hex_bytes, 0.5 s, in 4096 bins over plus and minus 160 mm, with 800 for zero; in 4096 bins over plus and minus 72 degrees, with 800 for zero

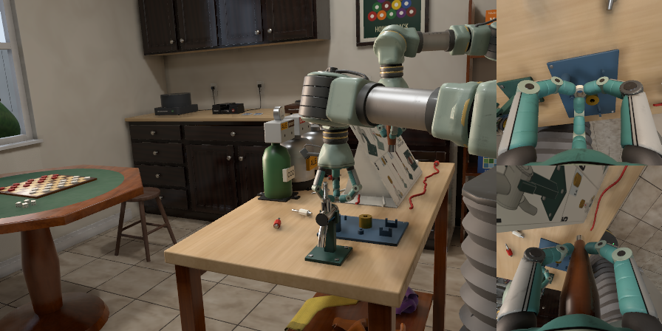R 378 198 1209, 0 100 0, 80 0 -60, 20, tips 0 -18 145, 16 9 145, -15 9 145. L 199 338 1069, 0 100 0, 17 0 99, 14, tips 0 16 131, 13 -7 131, -13 -7 132. Base. Camera 411, -1 21 98, 100 7 0

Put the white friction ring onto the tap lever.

800800800800800800F698008008008008008008008008008C040C4148018045E0FF3800800800800800800800800800800800800
